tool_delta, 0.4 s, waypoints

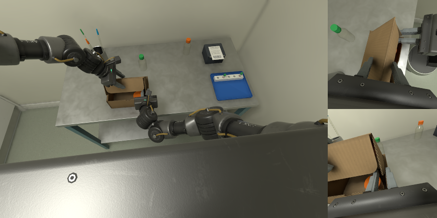R -99 704 434, -12 39 91, 99 1 12, 20. L -211 642 455, 41 90 17, 11 14 -98, 52. Base. Camera 817, 0 91 42, 100 0 0

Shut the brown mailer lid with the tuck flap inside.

R488501472526500489500 L498503503503499501503 B500500500
